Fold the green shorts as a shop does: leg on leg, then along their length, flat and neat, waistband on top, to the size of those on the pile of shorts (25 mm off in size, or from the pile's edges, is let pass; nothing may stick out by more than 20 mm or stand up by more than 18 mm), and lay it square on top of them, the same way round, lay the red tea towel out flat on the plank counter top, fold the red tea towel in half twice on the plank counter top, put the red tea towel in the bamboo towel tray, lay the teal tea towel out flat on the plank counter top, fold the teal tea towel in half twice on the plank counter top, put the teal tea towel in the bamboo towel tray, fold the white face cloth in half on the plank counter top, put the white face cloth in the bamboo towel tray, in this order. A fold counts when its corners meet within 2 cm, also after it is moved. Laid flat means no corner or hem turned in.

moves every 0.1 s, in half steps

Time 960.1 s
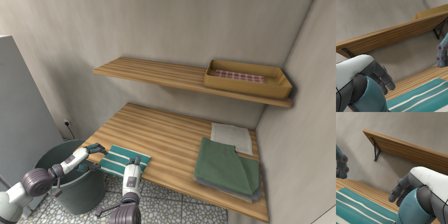C535 R463666363490568573514428568052t521522653i530594655m505594655e476661195 L418667379555567549468572438052t521478654i530406655m505406655e307663252

R487526462532502493500t500499500i500501500m500501500 L487528462530500488500t500501500i500499500m500499500
R486534465533500491500t500496500i500504500m500504500 L489534462530500490500t500504500i500496500m500496500
R487536469532500489500t500499500i500501500m500501500 L489538468530500490500t500501500i500499500m500499500
R490542476532500489500t500496500i500504500m500504500 L493542475531500487500t500504500i500496500m500496500
R494544483530500490500t500499500i500501500m500501500 L494542483532502489500t500501500i500499500m500499500
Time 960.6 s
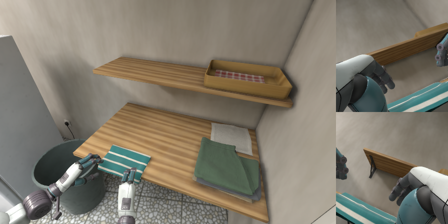C535 R460674356496545589507411545060t521518653i530598655m505599655e458662184 L416675372561545566477589461060t521482654i530402655m505401655e302662242

R495544491530500490500t500496500i500504500m500504500 L498544488530502490500t500504500i500496500m500496500
R498542494530500490500t500496500 L498542494530502490500t500504500
R498536501528500490500e462512532 L500536500528500490500i500497500
R502526506525500492500 L502528506525500492500
R503518509517500494500 L505518509517500494500
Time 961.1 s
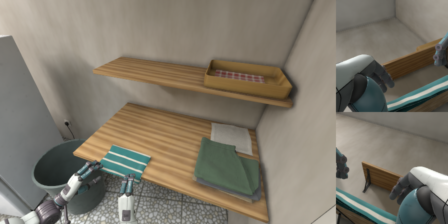C535 R460681356499522598498402522067t521514653i530601655m505602655e448665190 L416683371564522574485598485068t521486654i530398655m505398655e306663247

R503512509511500496500 L503512509511500496500
R502506506508500497500 L502506506506500498500
hold
hold
hold
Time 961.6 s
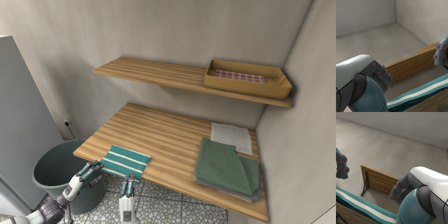C535 R460682357499517598497402517067t521514653i530601655m505602655e448666194 L416684372564518575486598488068t521486654i530398655m505398655e308664249

R503500508 L502502506
R505500515 L505502513
R508500523 L508500523
R507502527 L510500528
R509500533 L512500534
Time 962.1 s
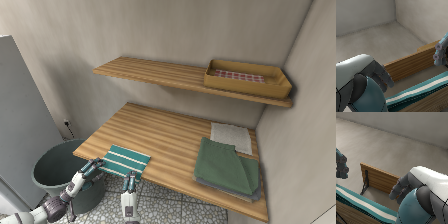C535 R462682361499517598497402517067t521514653i530601655m505602655e449667198 L418684377564518575486598488068t521486654i530398655m505398655e310664253

R512500536 L512500536
R512498536 L510498535
R510494530 L509494531
R506482517 L505482515
R500470500t501502500i499499500m501499500 L500470500t501498500i500502500m500502500
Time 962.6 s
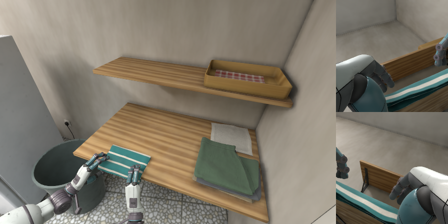C535 R464680369499518598497402517067t521514653i530601655m505602655e451667205 L420681384564518575486598488068t521486654i530398655m505398655e313665260

R495470485 L495472485t501496500m501501500
R494478477498500501500t500503500i500498500m500498500 L492478477t500498500i500501500m500501500
R495486480t500501500i500499500m500499500 L493484481t500497500i500503500m500503500
R499486490498500501500t500505500i500497500m500498500 L497486491498500501500t500496500m500502500
R499490496498500501500t501511499i500493499m500496499 L497490499t500493500i500505500m500503500
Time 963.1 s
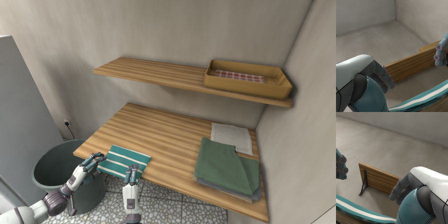C535 R463675365499519598497402519060t522518653i530598655m506599655e451667199 L419676381564519574485598487059t521482654i530402655m506401655e309664255

R499492498498500501500t500502500i500497500 L498490501498500501500t500500499i500501500
R499492498498500501500t500502500i500496500m500495500 L499492498498500501500t500498500i500503500m500505500
R500492500t500501500i500498500m500499500 L499490498498500501500i500501500m500501500
R500494500498500501500t500508499i500495499m500498500 L499494498t500492500i500504500m500501500
R500496500t499501500i500498500m500498500 L500496500t500492499i500505499m500501499
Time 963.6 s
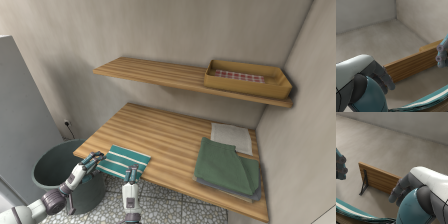C535 R463673365499521598498402521049t522524653i530592654m506595654e452666198 L419674380564521574485598486053t522478654i530405655m506404655e308664254

Rt500501500i500498500m500499500 Lt500500499i500501500m500502500
Rt500507499i500495499m500496499 Lt500499500i500501500m500501500
Rt500499500i500500501m499500500 Lt500494499i500504500m500502500
Ri500502501m500499501 Lt501486498i500509499m500504499
Rm500500501 Lt501486498i500509499m500505499
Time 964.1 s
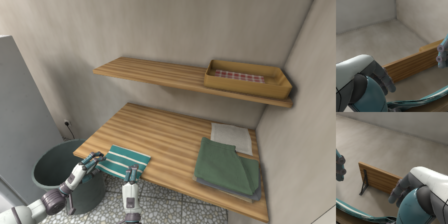C535 R463673365499521598498402521046t521525653i530591655m506592655e452666198 L419674380564521574485598486035t523467652i530414654m506409654e308664254

Lt499507501i500496500m500500501
Lt498513502i500493501
Lt499512502
L498504501498500501500t499512502
Lt499513501
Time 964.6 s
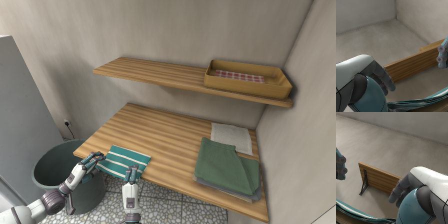C535 R463673365499521598498402521047t521524653i530591655m506592655e452666198 L419674380564521574485598486043t522472653i530409655m506408655e308664254

L501504502t499508500
Lt500499500
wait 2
Lt500498500
hold
Ri500499500m500499500 Lt500498500m500501500
R502502499t500505500i500496499m500498499 L500502500t500494499i500503500m500503499
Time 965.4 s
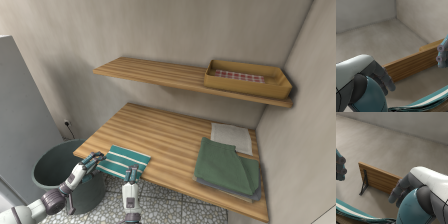C535 R463673365499521598498402521047t521524653i530591655m506592655e452666198 L419674380564521574485598485047t521476654i530409655m506408655e308664254

R502504499498500501500t500501501i500498500m500498500 L497504499t501488498i500507499m500505499
Rt500504500i500496500m500496500 L497506499t501481496i500512498m500507498
R499504498t500504500i500496500m500495500 L500504500498500501500t501484497i500511498m500506499
R499504498t500505500i500495500m500495500 L500504500t501485496i500511497m500507498
R499504498t500504500i500495500m500495500 Lt499510503i500496502m500500501
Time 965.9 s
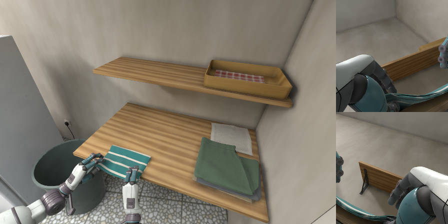C535 R463674364499522598498402522035t522530653i530585655m506586654e452666197 L418675380564522574484598484014t523455649i530423652m506417653e308664254

R500504500498500501500t500504500m500496500 L499504498t498510504i500496503m500501502
R499504498t500504500i500495500m500495500 L499504498498500501500t499507503i500498502m500502501
R499504498t500504500m500496500 L499506498m500504500
R499504498t500504500i500495500m500495500 L498504501t500496500i500505500m500505500
R502504499498500501500t500505500 L498504501
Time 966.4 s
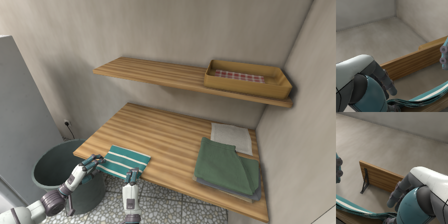C535 R463675364499523597499403523023t522535653i530578655m506579655e452666197 L418677380564523574484597483021t522463653i530422655m506421654e308664254

R502504499t499505500i500495500m500495500 L500504500t500496500i500505500m500504500
R500504500t499505500 L499504498498500501500t500496500m500504500
R499504498t500505500i500495500m500495500 L499504498i500505500m500505500
R499504498t500505500 Lt500496500m500504500
R499506498498500501500t500505500i500494500m500495500 L500504500t500496500i500505500m500505500
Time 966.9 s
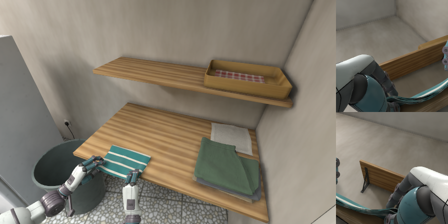C535 R463676364499523597499403523008t522543653i529572655m506572655e452666197 L418678380564524573484597483009t522457653i530429655m506428654e307664253

Rt500505500i500494500m500495500 L500504500t500496500i500506500m500505500
R502504499t500505500i500494500m500495500 L500504500498500501500t499496500i500506500m500505500
R502502499t500506499i500493499m500494499 Lt499496500i500506500m500505500
Rt500503499i500492498m500494499 Lt500494500i500507499m500506500
Ri500496499m500493499 Lt500498499m500506499
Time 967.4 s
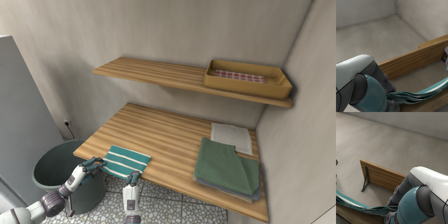C535 R463677364499524597499403524002t522544655i530566656m506566655e452666197 L418678380564524573484597482002t521456655i530434656m506433656e307664253

Rt500511497i500492497m500497498 Lt500492497i499508497m500503498
Rt501521493i499487495m501495496 Lt501481494i499513495m501507496
Rt502530489i499482492m501493495 Lt502472491i499517493m501509495
Ri499481492m501491495 Lt503470489i499520492m501510495
hold
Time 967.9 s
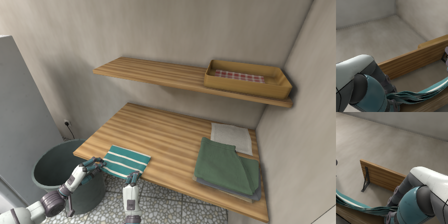C535 R463677364499524597499403524001t522545654i530565655m506566655e452666197 L418678380564524573484597482000t522455654i532435656m506434655e307664253

hold
hold
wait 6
R500494500498500501500 L500494500
R498486501 L500486500498500501500
R498476501496500501500 L500476500496500501500
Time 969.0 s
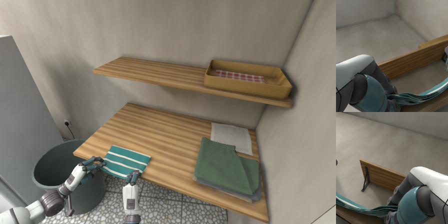C535 R463675364498525597500403525001t522545654i530565655m506566655e452666196 L418676380564525573483597481000t523456654i532437655m506435655e307664253

R498472501496500501500 L500470500496500501500
R500466500496500501500 L503464501496500501500
R501462502494500502500 L503460501494500502500
R501458504494502502500 L503458501494500502500
R501458504492502503500 L503458501492500503500
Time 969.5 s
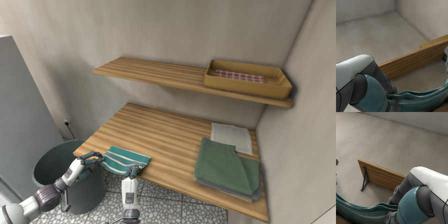C535 R463667364498529596501404529001t522545654i530565655m506566655e455665194 L418668380563529572482596477000t523456654i532437655m506436654e305663252

R501458504492500503500 L505458502492500503500
R502458506492500503500 L506458504492500503500
R502464506494502502500 L506462504494500502500
R502468506494502502500 L506468504494500500500
R502474506 L504476505
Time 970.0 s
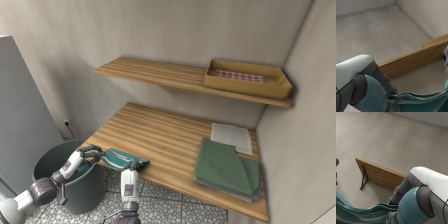C535 R464657366499536593504407536001t522545654i530565655m506566655e458665193 L420658381563536569480593470000t523456654i532437655m506436654e305663252

R503480503498500501500 L503480503498500501500
hold
R500496500
hold
hold
hold
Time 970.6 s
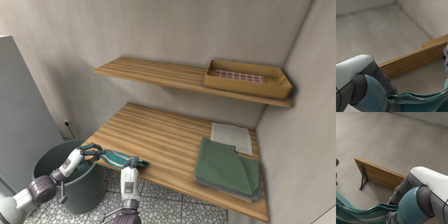C535 R464655366499536593504407536001t522545654i530565655m506566655e459665194 L420656381563536569479593470000t523456654i532437655m506436654e305663252

L500500500498500501500
R500500500498500501500 L500498500
R503492501 L503490501498500501500
R503480503496500501500 L503480503496500501500
R506466504494502502500 L504468505494500502500
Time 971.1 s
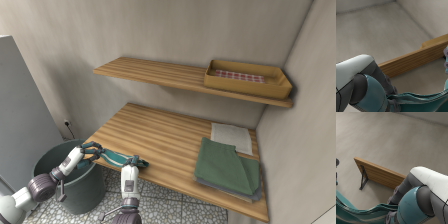C535 R464652366498538592505408538001t522545654i530565655m506566655e461664194 L420653382562538568479592468000t523456654i532437655m506436654e305663252

R506458506491502503500 L505458507492500503500
R506450506489502504500 L506448506491498503500
R509444507491500503500 L507442508489498504500
R511440509491500503500 L509442507491498503500
R511442509492500501500 L509442507492498503500
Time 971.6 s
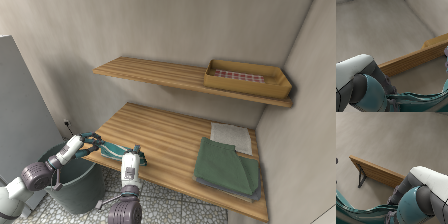C535 R466640368498546589507411546001t522545654i530565655m506566655e469663197 L422641384561545565477589461000t523456654i532437655m506436654e309664255

R508440510492500501500 L508444506492498503500
R507442508494500502500 L508440506492498503500
R510440509494500502500 L508440506494498502500
R510444509492500503500 L508442506494498502500
R510446509492500501500e550488536 L508448506494498502500
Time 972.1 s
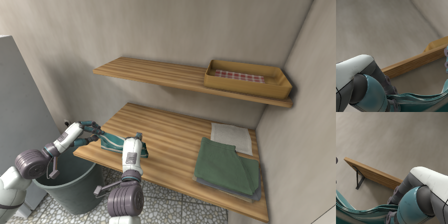C535 R468624371497552585509415552001t522545654i530565655m506566655e479661205 L424625385558551563475585454000t523456654i532437655m506437654e317666259

R509454507494500500500e546486530 L508454504494498502500
R506464506496500501500 L505464502494498502500
R504472505498500501500 L503472501
R501488502
L500494500
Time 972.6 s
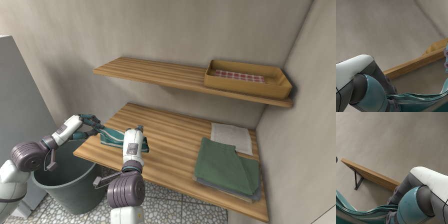C535 R470617372497554584509417554001t522545654i530565655m506566655e487659210 L425618386557554562475584451000t523456654i532437655m506437654e323667263

R500500500
hold
hold
hold
hold
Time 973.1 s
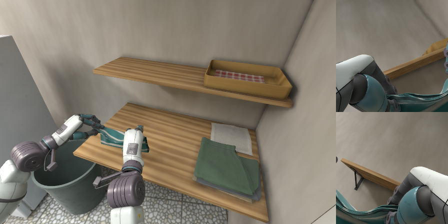C535 R470617372497554584509417554001t522545654i530565655m506566655e487659210 L425618386557553562475584451000t523456654i532437655m506437654e323667263

hold
hold
hold
hold
hold
